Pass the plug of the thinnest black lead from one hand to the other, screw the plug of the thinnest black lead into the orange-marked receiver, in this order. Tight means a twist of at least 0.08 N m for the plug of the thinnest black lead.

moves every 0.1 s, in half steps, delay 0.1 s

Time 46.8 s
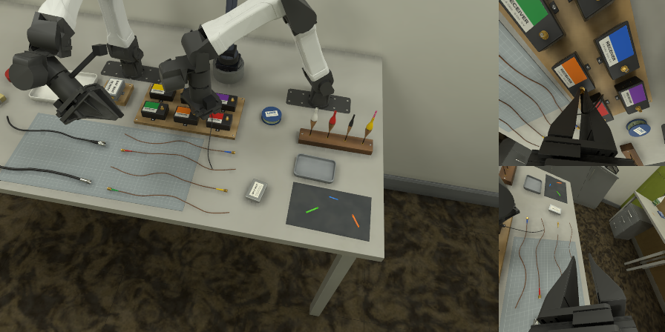C555 R432683406570554453484448416024 L467722454499600502577500564008

hold
L503492498
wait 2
L503496498498546501500
L505498497498592501500
L503498498497602499500
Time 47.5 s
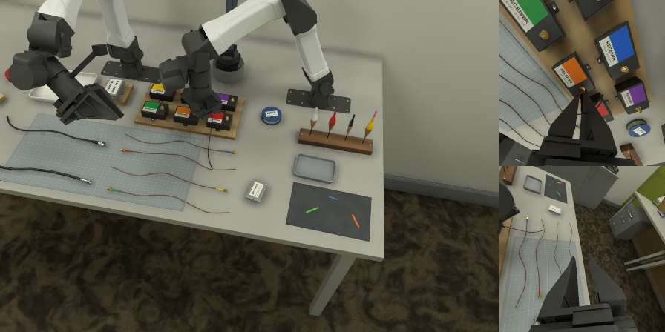C555 R432683406570554453484448416024 L467722453498600502582500557008

L502498499499584498500
L502498496499570498500
L502498496498564501500
L502498496498564501500
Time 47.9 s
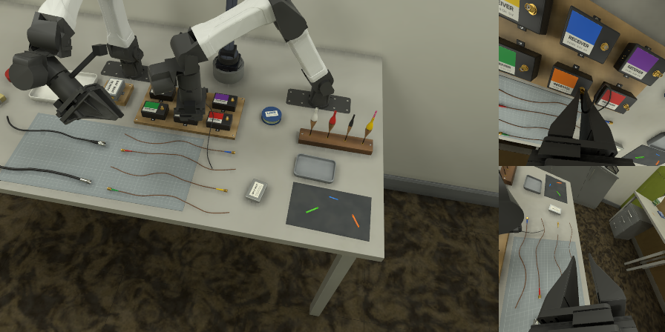C555 R432683406570554453484448416024 L468722454499600502600501500008

L502498496497566499500
L502498496499566498500
L501498497499566498500
L500498496497566499500
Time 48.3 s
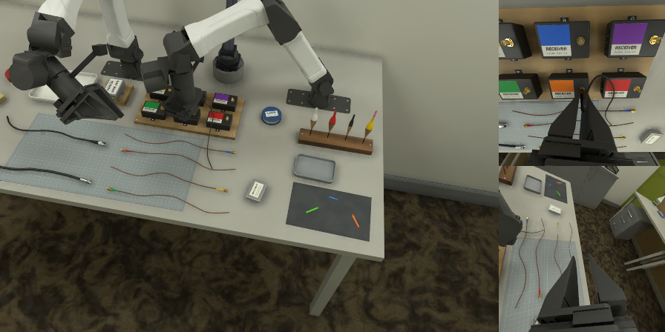C555 R432683406570554453484448416024 L468722454499600503590502457008

L500498496498566501500
L500498496498566501500
L500498496498566501500
L500498496497566502500
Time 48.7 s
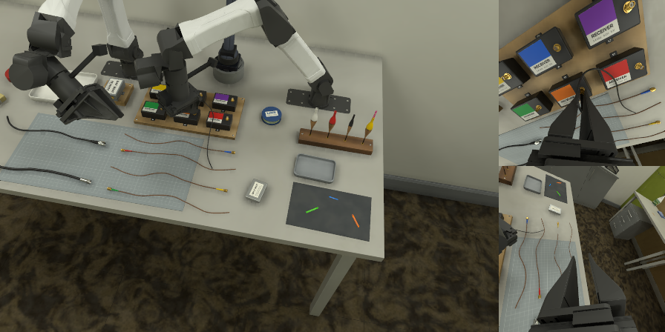C555 R432683406570554453484448416024 L468722454499600503563502423008

L497496495497564502500
L498496497498552501500
L498496497498538501500
L498496497497528502500
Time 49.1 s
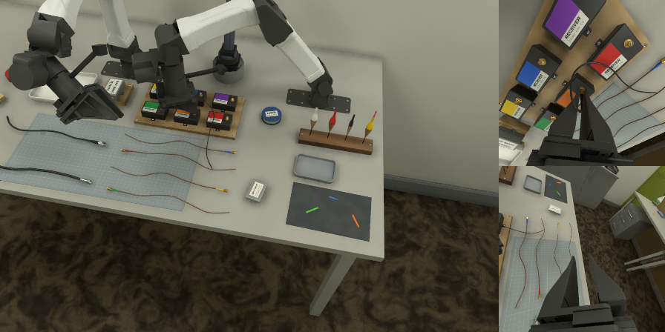C555 R432683406570554453484448416024 L468722454499600503529503404008

L500494496497526499500
L501494497498528501500
L501494497498530501500
R500500500500500500500 L502500499500496500500
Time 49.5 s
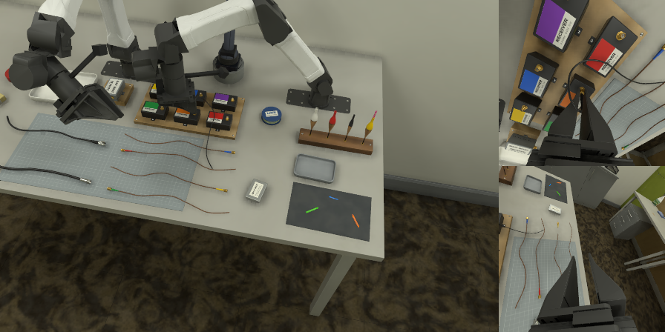C555 R432683406570554453484448416024 L468722454499600503515503401008

hold
hold
hold
hold
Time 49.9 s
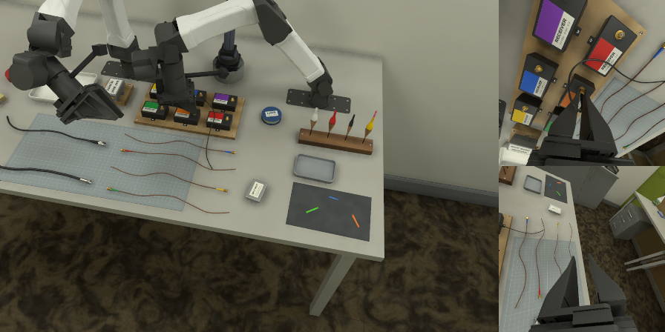C555 R432683406570554453484448416024 L468722454499600503516503401008

L501500502500508500500
L501500502500516500500
hold
L502500499500510500500
hold
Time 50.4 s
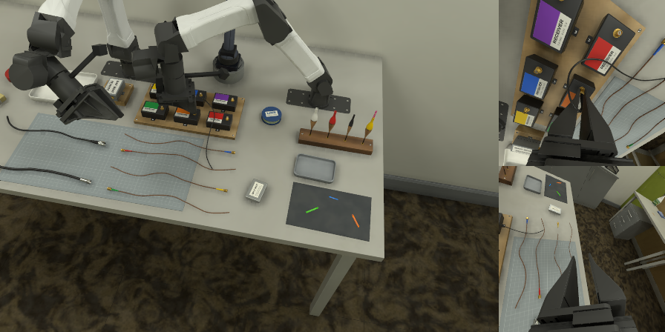C555 R432683406570554453484448416024 L468722454499600503511503401008

hold
L502500499500510500500
L502500499500514500500
L502500499
